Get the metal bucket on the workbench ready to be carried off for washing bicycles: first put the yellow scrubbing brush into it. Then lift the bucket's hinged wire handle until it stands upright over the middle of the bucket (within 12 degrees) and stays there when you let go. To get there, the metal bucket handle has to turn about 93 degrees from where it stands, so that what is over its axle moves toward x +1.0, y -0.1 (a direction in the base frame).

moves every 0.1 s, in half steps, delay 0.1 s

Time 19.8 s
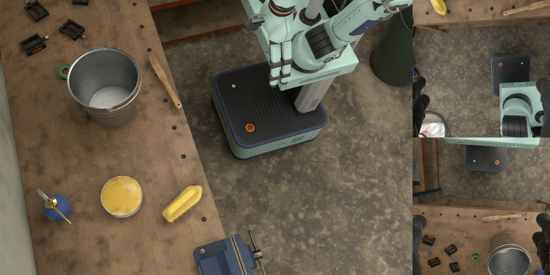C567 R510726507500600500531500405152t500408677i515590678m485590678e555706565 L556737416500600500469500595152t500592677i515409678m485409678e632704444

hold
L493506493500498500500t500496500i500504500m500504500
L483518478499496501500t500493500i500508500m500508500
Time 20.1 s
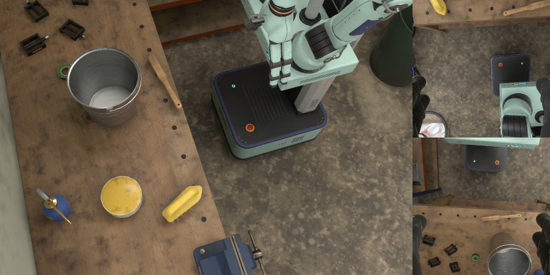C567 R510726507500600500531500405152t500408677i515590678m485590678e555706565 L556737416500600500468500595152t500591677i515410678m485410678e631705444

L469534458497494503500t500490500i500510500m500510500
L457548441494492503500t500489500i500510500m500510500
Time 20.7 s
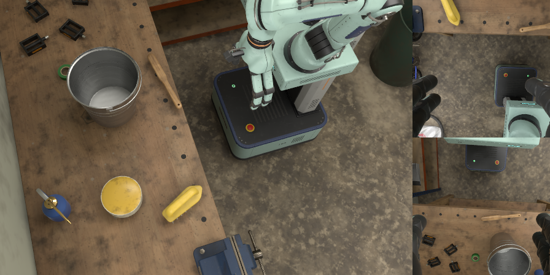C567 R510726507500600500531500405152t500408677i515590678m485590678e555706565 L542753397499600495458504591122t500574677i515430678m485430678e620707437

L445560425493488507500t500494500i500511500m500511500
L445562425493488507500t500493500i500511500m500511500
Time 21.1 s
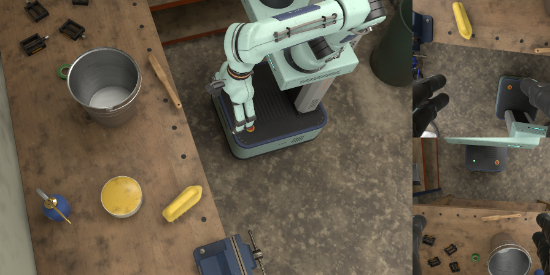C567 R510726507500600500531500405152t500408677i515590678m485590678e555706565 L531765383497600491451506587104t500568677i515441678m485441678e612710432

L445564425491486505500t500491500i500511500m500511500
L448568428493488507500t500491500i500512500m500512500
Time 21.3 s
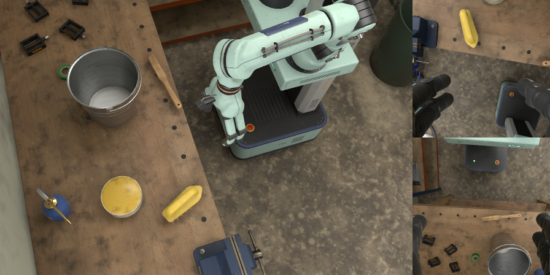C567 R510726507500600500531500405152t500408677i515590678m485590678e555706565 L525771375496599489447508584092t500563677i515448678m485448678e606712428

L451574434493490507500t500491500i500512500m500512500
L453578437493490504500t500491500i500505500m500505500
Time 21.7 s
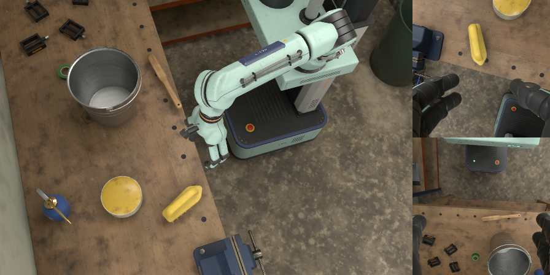C567 R510726507500600500531500405152t500408677i515590678m485590678e555706565 L515787362495599484440510579070t500552677i515459678m485459678e595720421

L460590444493490504500t500490500
L461592449494492505500t500493499i500507499m500507499e465546464
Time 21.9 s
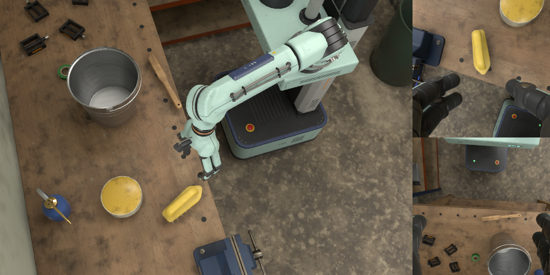C567 R510726507500600500531500405152t500408677i515590678m485590678e555706565 L511796356495598482437511577063t500546677i515461678m485461678e590724417

L464590452494492505500t500499500i500501500m500501500e468548465
L467584455494492505500t500498500e467546470
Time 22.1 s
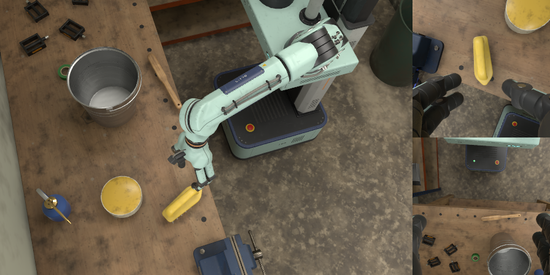C567 R510726507500600500531500405152t500408677i515590678m485590678e555706565 L507806350494598480434511574055t500541677i515464678m485464678e586729414

L473568465494494503500t500499500i500497500m500497500e473538479
L481546476496496501500
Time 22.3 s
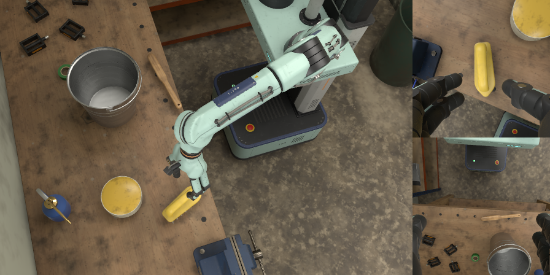C567 R510726507500600500531500405152t500408677i515590678m485590678e555706565 L504815346494598479432511572056t500541677i515463678m485463678e582734410

L489524488497498503500
hold
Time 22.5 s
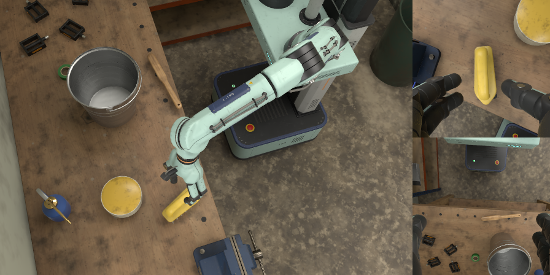C567 R510726507500600500531500405152t500408677i515590678m485590678e555706565 L502819344494597478431512571056t500540677i515462678m485462678e579738409

hold
L500500500
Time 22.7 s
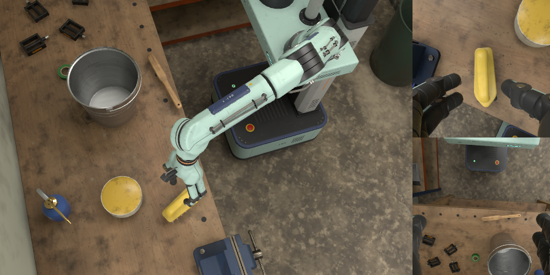C567 R510726507500600500531500405152t500408677i515590678m485590678e555706565 L502819343493597477431512571057t500540677i515461678m485461678e579738408

hold
L501504499t500498500i500502500m500502500
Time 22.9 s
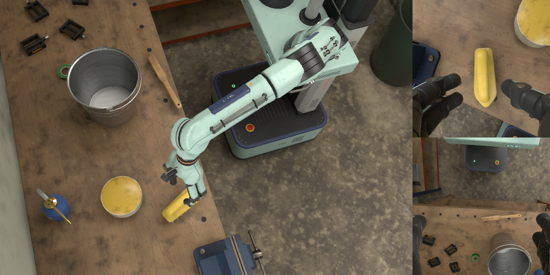C567 R510726507500600500531500405152t500408677i515590678m485590678e555706565 L502819343493597477431512571057t500540677i515461678m485461678e579738408

L503520500500498500500t500494500i500506500m500506500
L504540499t500495500i500509500m500509500
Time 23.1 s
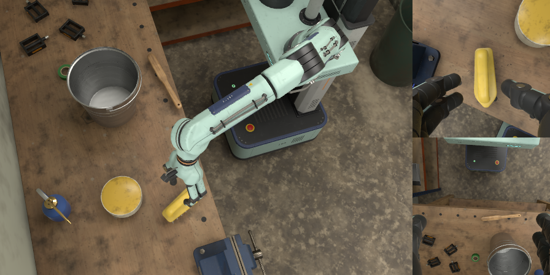C567 R510726507500600500531500405152t500408677i515590678m485590678e555706565 L502820343493597477431512571055t500540677i515462678m485462678e579738408

L504562496t500495500i500505500m500505500
L505570493t500495500i500505500m500505500
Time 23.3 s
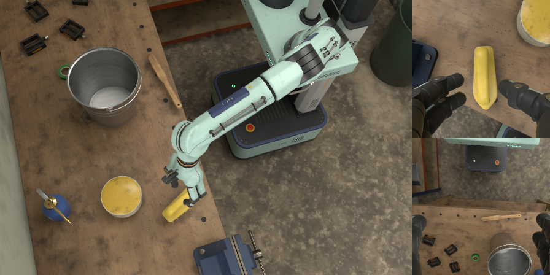C567 R510726507500600500531500405152t500408677i515590678m485590678e555706565 L502825343493597477430512571046t500536677i515468678m485468678e579739407

L502570493t500499500i500501500m500501500
L500560494t500496499i500503499m500503499
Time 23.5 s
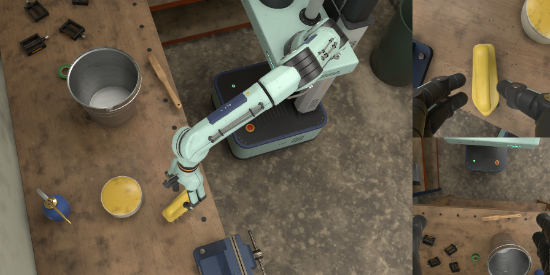C567 R510726507500600500531500405152t500408677i515590678m485590678e555706565 L503833342494597477430512571041t500533677i515469678m485469678e579741406

L500546497t500498500i500501500m500501500
L500528497t500495500i500505500m500505500
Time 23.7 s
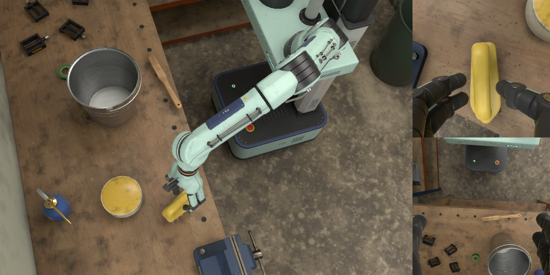C567 R510726507500600500531500405152t500408677i515590678m485590678e555706565 L503839342494597477430512571039t500532676i515470678m485470678e578744405

Lt500496500
Lt500495500i500504500m500504500
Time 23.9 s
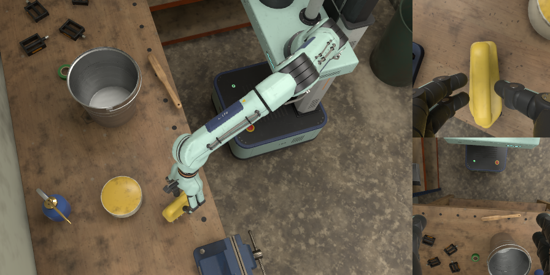C567 R510726507500600500531500405152t500408677i515590678m485590678e555706565 L503841341493597477430512571035t500529677i515472678m485472678e577745404

L499500501t500495500i500505500m500505500
Lt500495500
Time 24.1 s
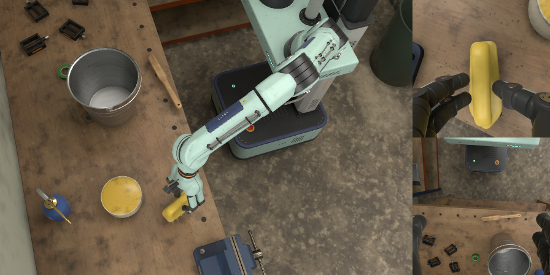C567 R510726507500600500531500405152t500408677i515590678m485590678e555706565 L503841341493597477430512571030t500527676i515475678m485475678e577745404

L500500500t500495500i500504500m500504500
Lt500499500i500505500m500505500
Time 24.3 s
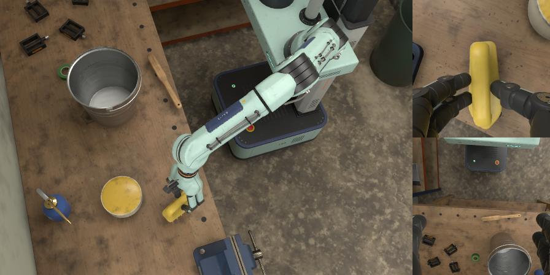C567 R510726507500600500531500405152t500408677i515590678m485590678e555706565 L502841341493597477430512571023t500524677i515478678m485478678e577745404

Lt500498499i500502499m500502499
Lt500493497i500504498m500504498
Lt500488495i500507497m500507497
L499488501t500488496
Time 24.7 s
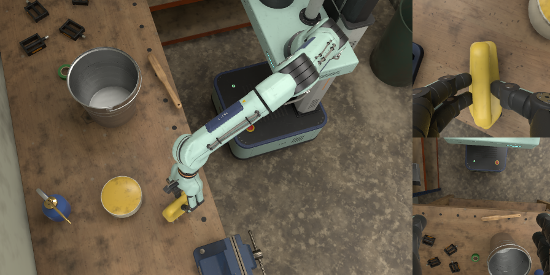C567 R510726507500600500531500405152t500408677i515590678m485590678e555706565 L502842341493597477430512571022t500523676i515478677m485478677e577745404

L499468501i500508498m500508498
L497440506
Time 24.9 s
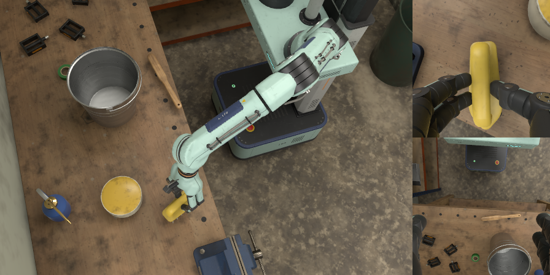C567 R510726507500600500531500405152t500408677i515590678m485590678e555706565 L502840341493597477430512571021t500522676i515478677m485478677e577745404

L494414511499504501500
L489398518499508501500e515468519
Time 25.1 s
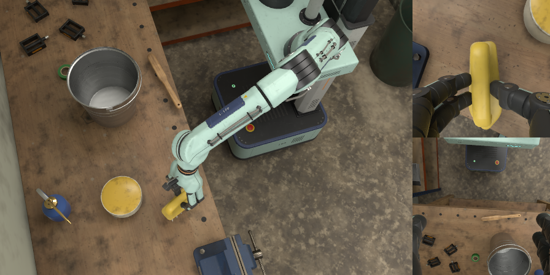C567 R510726507500600500531500405152t500408677i515590678m485590678e555706565 L502831342493597477431512571021t500522676i515478678m485478678e578741407

L486394523500512500500e510470520
L483396526500514500500e505472523
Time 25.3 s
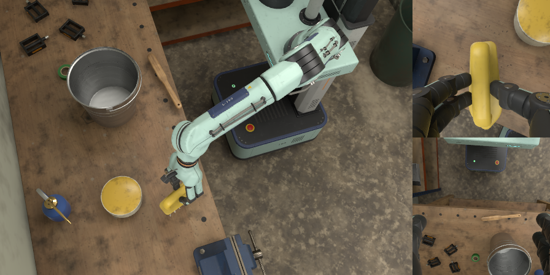C567 R510726507500600500531500405152t500408677i515590678m485590678e555706565 L501822344491597477433512573021t500522676i515478678m485478678e579739408

L482396527500514500500e500474524
L481396533500514500500e497478524
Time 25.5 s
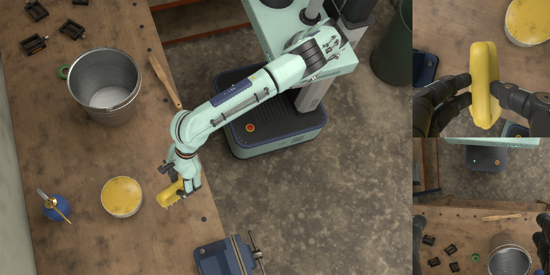C567 R510726507500600500531500405152t500408677i515590678m485590678e555706565 L499811347490597477437512577021t500522676i515478678m485478678e580736410

L480396534499516501500e495480524
L474402540497520500500e490484525
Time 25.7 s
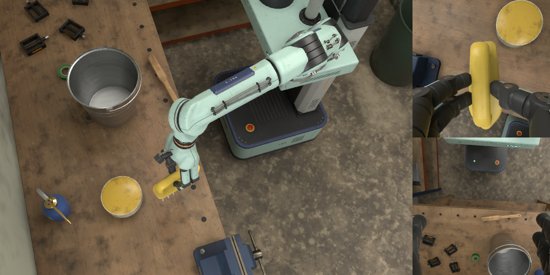C567 R510726507500600500531500405152t500408677i515590678m485590678e555706565 L497800350488597477441512580021t500522676i515478678m485478678e580733412

L469410550497522500500
L462420562499526501500
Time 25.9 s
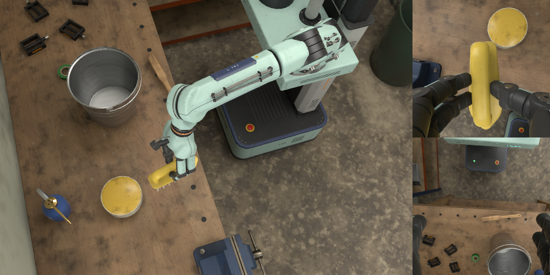C567 R510726507500600500531500405152t500408677i515590678m485590678e555706565 L494790355487596477447513584021t500522676i515478678m485478678e580731415

L456434573499528501500
L448452580499532501500
